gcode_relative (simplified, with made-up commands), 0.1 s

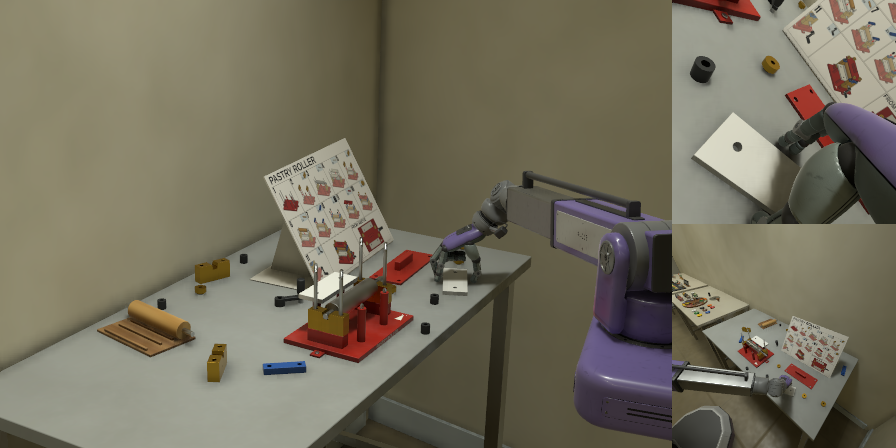R 525 -606 879, 1 -5 -100, 97 24 0, 70, tips 15 5 122, 24 90 123, 7 90 123, -8 31 78, -18 32 70. Base. Camera 6 1676 1800, 32 -89 -32, -94 -34 1

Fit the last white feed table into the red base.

G91 G1 X-0.3 Y0.5 Z-0.2 A0.0 B0.0 C0.0 S70.8
